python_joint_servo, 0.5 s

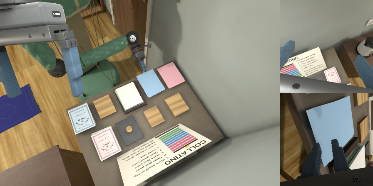R joints 12 1 -69 101 -39 -94 -14, 531 208 846, 76 -17 -62, 61 -14 78, 20. L joints 120 13 -90 96 80 -67 43, 760 -239 1591, 62 -38 -69, -67 -71 -21, 110. Torso joints 874. Base. Camera 946 -195 1859, -28 25 -93, 64 77 2
right.servo_j([0.213, 0.025, -1.199, 1.758, -0.689, -1.634, -0.247])
right.gripper.move(0.020)
left.servo_j([2.090, 0.229, -1.566, 1.680, 1.398, -1.164, 0.746])
left.gripper.move(0.110)
torso.move(0.874)
base.move(0.000, 0.000, 0.000)

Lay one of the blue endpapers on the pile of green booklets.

right.servo_j([0.225, 0.032, -1.198, 1.721, -0.672, -1.603, -0.223])
left.servo_j([2.090, 0.229, -1.566, 1.679, 1.399, -1.164, 0.745])
